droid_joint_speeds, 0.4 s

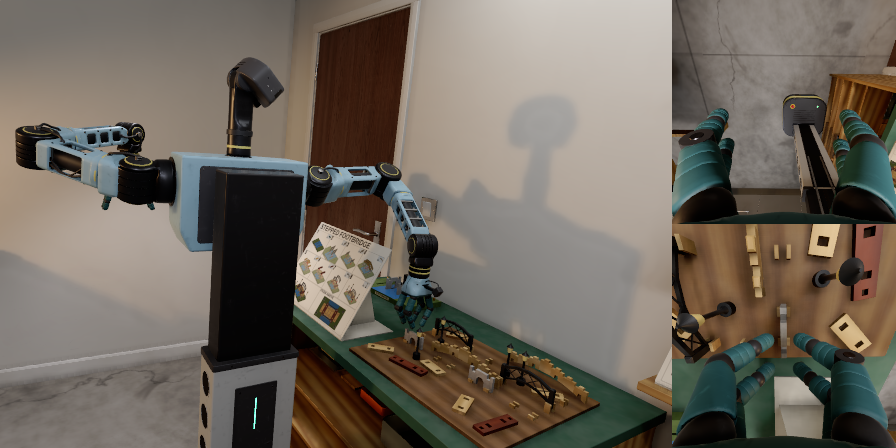R joints 125 76 85 117 96 60 -108, -161 -469 80, 0 0 -100, -4 100 0, 19, tips 18 -18 131, 19 18 131, -19 18 131, -19 -18 131. L joints 106 53 -92 106 -77 98 -36, 450 208 309, 0 0 -100, 0 -100 0, 112, tips 19 66 131, 19 -66 131, -19 -66 131, -19 66 131. Torso joints 803. Base. Camera -1093 393 567, 84 -52 -18, -51 -86 9

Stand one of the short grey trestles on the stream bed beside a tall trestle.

[0.01, 0.02, 0.02, -0.02, 0.02, -0.02, -0.01, 0.83, 0.000, 0.000, 0.000, 0.000, 0.000, 0.000, 0.000, 0.000, 0.000, 0.000, 0.000, 0.000, 0.00, 0.00, 0.00, 0.00, 0.00, 0.00, 0.00, 0.00, 0.000, 0.000, 0.000, 0.000, 0.000, 0.000, 0.000, 0.000, 0.000, 0.000, 0.000, 0.000, 0.000, 0.000, 0.000, 0.000]
